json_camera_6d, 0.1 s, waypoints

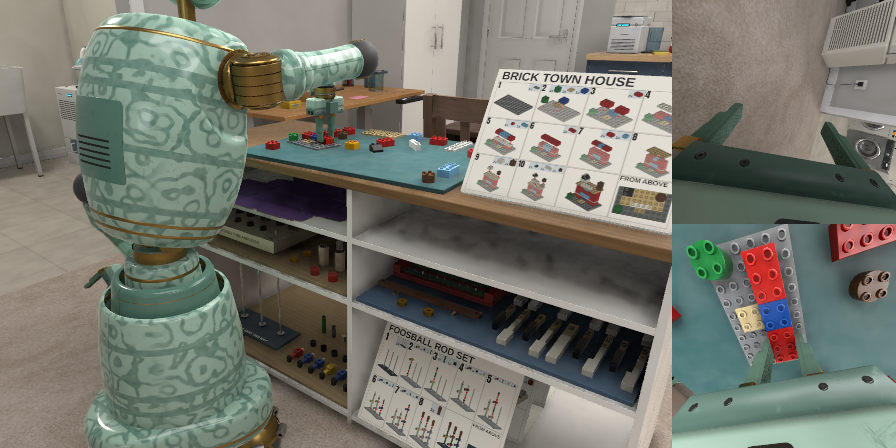R -32 -269 1620, 1 93 36, 78 -23 59, 30. L -723 236 1601, -76 59 27, -59 -80 11, 110. Base. Camera 1148, -1 -93 -36
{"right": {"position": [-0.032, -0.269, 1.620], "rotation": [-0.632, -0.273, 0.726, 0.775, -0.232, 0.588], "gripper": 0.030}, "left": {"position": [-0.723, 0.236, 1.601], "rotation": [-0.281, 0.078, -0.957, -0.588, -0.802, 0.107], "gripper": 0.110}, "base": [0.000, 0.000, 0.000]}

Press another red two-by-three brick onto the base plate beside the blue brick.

{"right": {"position": [-0.032, -0.269, 1.620], "rotation": [-0.633, -0.266, 0.727, 0.774, -0.231, 0.589], "gripper": 0.043}, "left": {"position": [-0.723, 0.236, 1.601], "rotation": [-0.281, 0.078, -0.957, -0.588, -0.802, 0.107], "gripper": 0.110}, "base": [0.000, 0.001, 0.000]}
